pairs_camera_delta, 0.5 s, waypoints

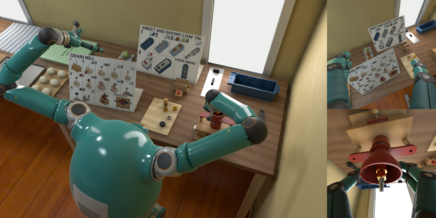R 273 12 1457, 25 27 93, -88 -34 33, 74, tips 0 -48 145, 12 42 146, -12 44 147. L -343 -315 1344, 48 -12 87, 72 62 -31, 126, tips 0 75 145, 12 -74 147, -12 -74 147. Base. Camera 1338, -4 -63 -77

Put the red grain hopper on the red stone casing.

R: position x=+0 y=+11 z=+12 grip=-15 thumb thumb_x=+0 thumb_y=+19 thumb_z=-2 index index_x=+0 index_y=-15 index_z=-2 middle middle_x=+0 middle_y=-15 middle_z=-2 | L: position x=+0 y=+0 z=-1 rotation rx=+0.0 ry=+0.1 rz=-0.1 | base forward=+0 left=+0 turn_left=+0.0
